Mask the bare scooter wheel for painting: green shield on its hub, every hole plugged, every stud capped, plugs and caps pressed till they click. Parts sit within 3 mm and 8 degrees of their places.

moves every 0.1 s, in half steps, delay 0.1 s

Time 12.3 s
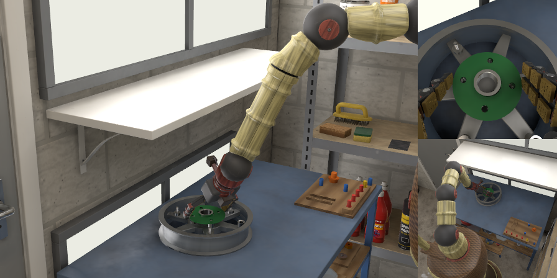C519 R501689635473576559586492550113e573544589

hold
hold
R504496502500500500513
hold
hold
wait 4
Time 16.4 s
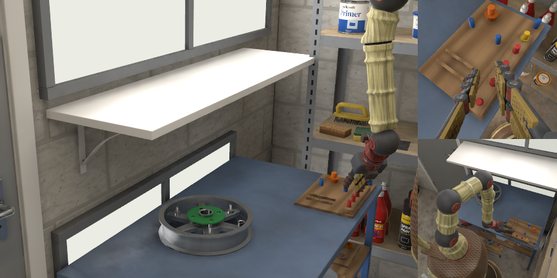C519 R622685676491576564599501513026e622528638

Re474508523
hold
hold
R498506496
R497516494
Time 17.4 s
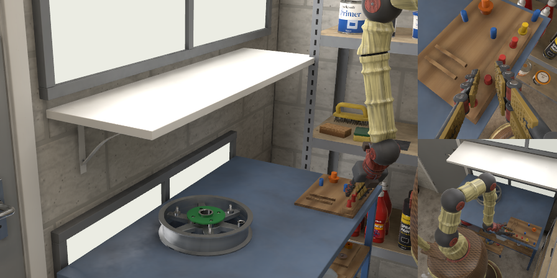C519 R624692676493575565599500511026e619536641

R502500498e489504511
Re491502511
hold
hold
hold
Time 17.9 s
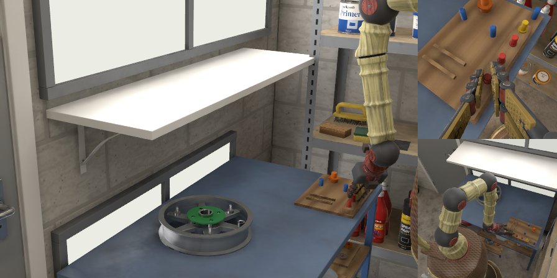C519 R624692676493576565599500510012e618536643

hold
R500498496500500500495
hold
R500498496
hold
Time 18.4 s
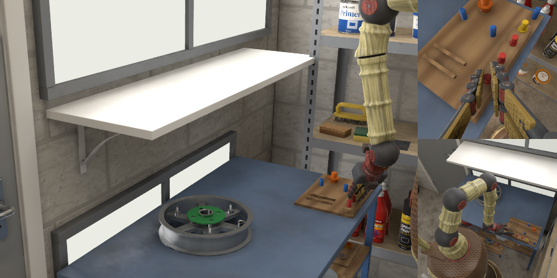C519 R624692676493576565599500510011e617537642

hold
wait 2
R498476496
R489456493500496500500
R458448484500490500500
R425454476500484500500
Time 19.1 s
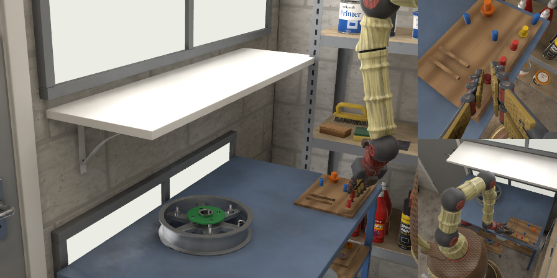C519 R622687675492576565599500512011e618532641

R400462473500482500500
R392470469500482500500
R392476469500480502500
R394478469498482502500
R396482469498484502500
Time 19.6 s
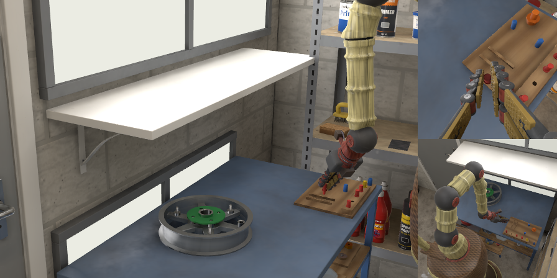C519 R595679668482575563596500528011e608523626

R394484471500484500500
R394486469500484500500
R392486469498486502500
R392488469498488502500
R394488471498490502500
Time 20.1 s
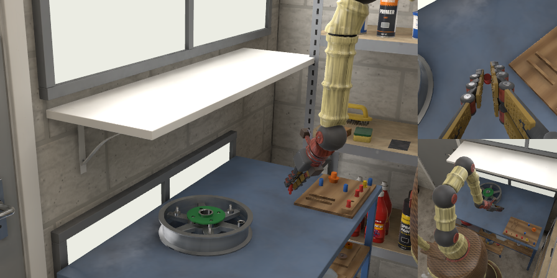C519 R563676659473576560591500541011e597520612

R394490471500490500500
R394490471500490500500
R394492471500492502500
R394492471498494502500
R396494471498494500500
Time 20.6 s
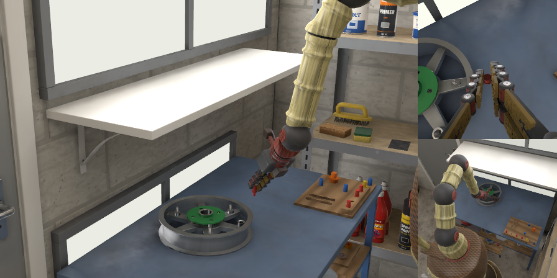C519 R534675652469576558588500547011e588522603

R394496471498494500500
R396498471500494502500
R396498471500494502500
R409502474
R423506478498496502500
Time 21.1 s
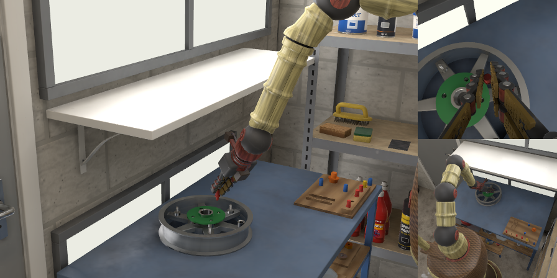C519 R506675644467576557586499551011e579529597

R448512487
R471514493
R492508499
hold
R504494502
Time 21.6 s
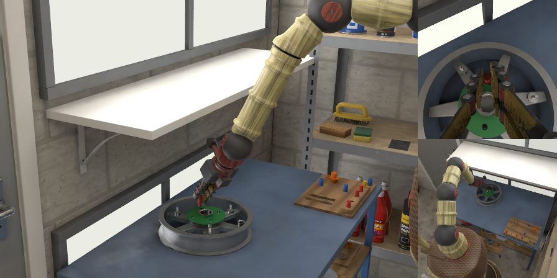C519 R498679642466576556585500552011e576535595

hold
hold
hold
R504496504
R505496506
hold
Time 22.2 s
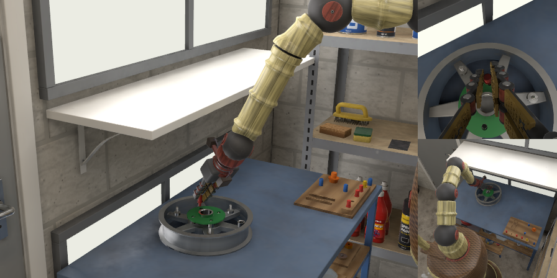C519 R498679642466576556586500552011e576535596

hold
hold
R504502500498500498500
R506510499
R506512501498500498500
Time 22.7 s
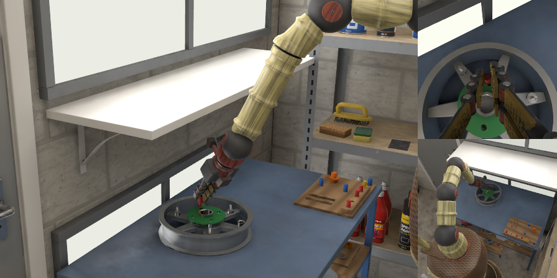C519 R499680642467577555586500552011e576535596

R506514501
R504514502
R504516500
R506518499
R510522499
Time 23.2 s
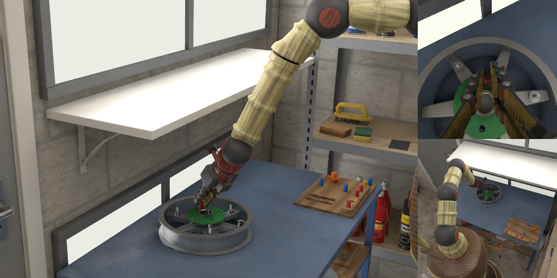C519 R499684642467577555586500552011e575539596

R512530499
R514536498
R514536498
R516536498
hold
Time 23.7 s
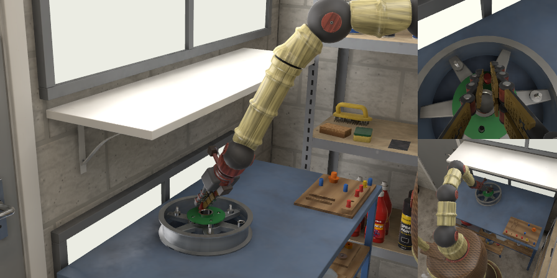C519 R499685642466575556586500552011e574542596

hold
R510522501
R506510501
R504500502
R502492504
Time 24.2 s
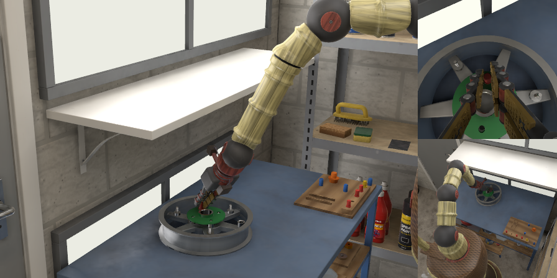C519 R499685642467577555586500552011e574541596

R502490502
hold
R502488502
R502488502500500502500
hold
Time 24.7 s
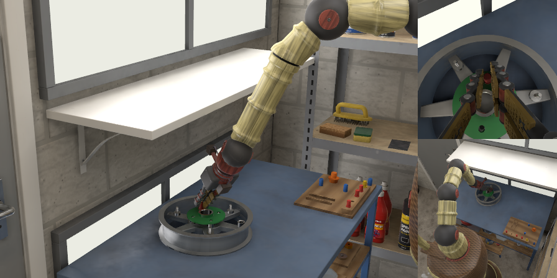C519 R499685642467577554585500552011e575539596

hold
R502488502500500502510
R502488502500500502509
hold
hold
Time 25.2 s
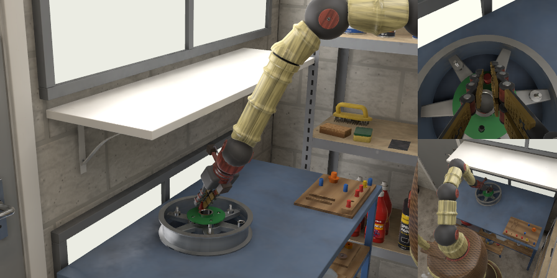C519 R498684643467577554585501552016e575538597

hold
hold
hold
hold
hold
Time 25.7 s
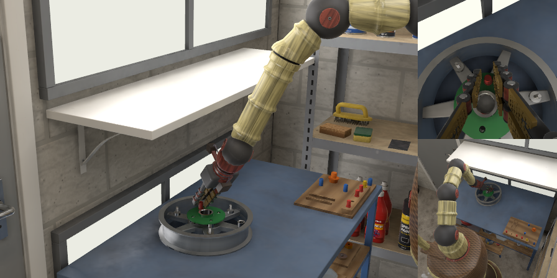C519 R499684642467577554586500552021e575539597

hold
hold
R510482503
R521466508500500500506
R550464519502502502500
R583476527502504502500
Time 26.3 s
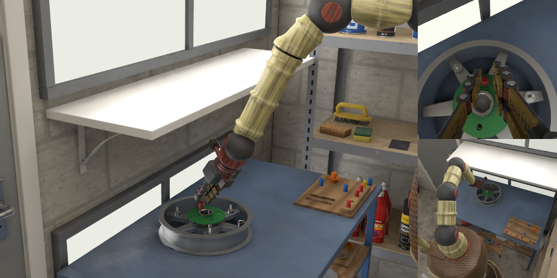C519 R501680643466577554586501552021e576535597

R604488533502504502500
R605490537502504502500
R607496537504506500500
R605496537504508500500
R605498537504508502500
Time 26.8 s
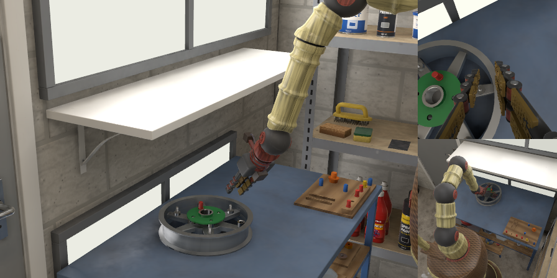C519 R527677652468575557587501549027e586527602

R605498537502508502500
R607500537502508500500
R605498537504510500500
R605500537504510502500
R605502537504510502500
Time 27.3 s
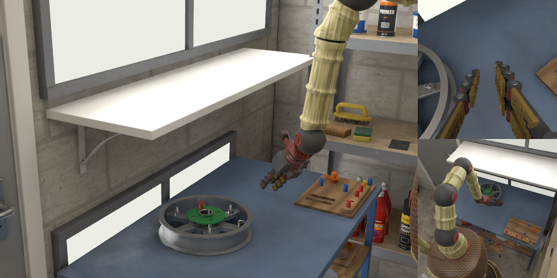C519 R555677661471573562591501542027e595524610

R605502537504512500500
R605502537504514500500
R604504535504514502500
R604504535504514502500
R606504535504516500500
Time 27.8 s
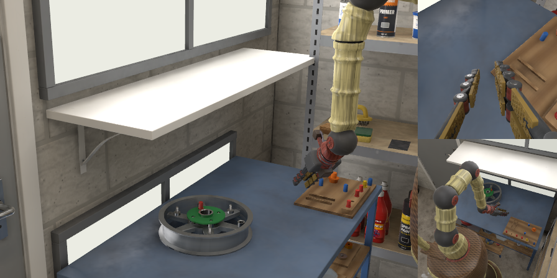C519 R582679670477571566595501532027e604524620

R605506537504518500500
R604506535504518500500
R604508535504518500500
R604508535504520500500
R602510533504520500500
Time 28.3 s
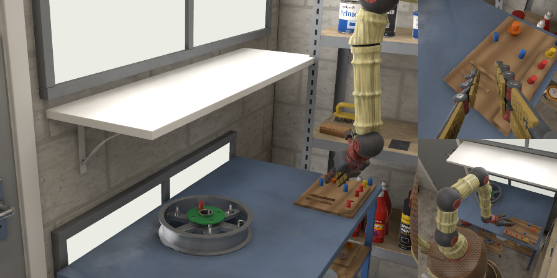C519 R612681681488569571599501515027e616529635

R590512530504520500500
R577514524504516500500
R554512516504512498500
R535514508502508498500
R514506502
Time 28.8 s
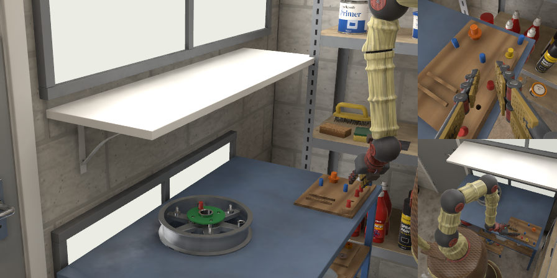C519 R629685687497568574600500503027e624534643

hold
R500496498
hold
hold
hold
Re474504519
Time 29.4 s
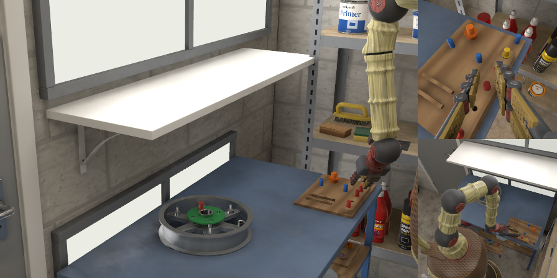C519 R630686687498567574600500503027e624535644

R500496496
hold
Re485504508
hold
hold
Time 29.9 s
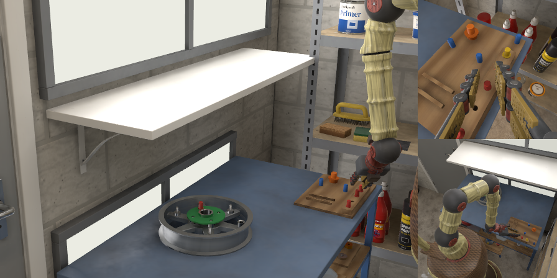C519 R630686687498567574600500503027e622535646

R499506494
R499516492
R499522494
R500522496
R500516498
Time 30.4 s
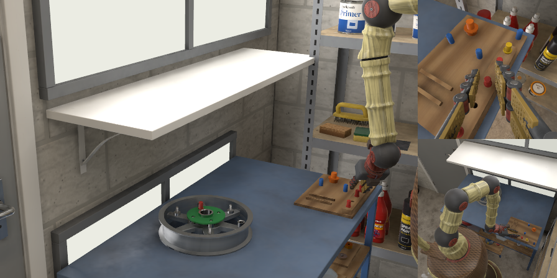C519 R629690686498567574600500502027e621539646

R502510498500500500480
hold
R502500498
hold
hold
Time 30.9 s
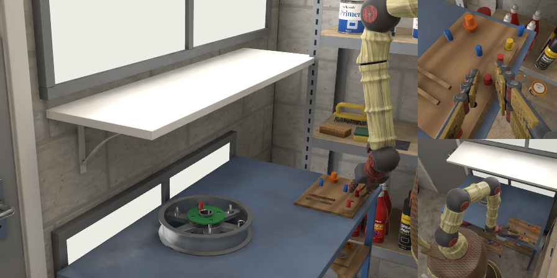C519 R629692686498567574600500502027e620542647

hold
hold
hold
hold
hold
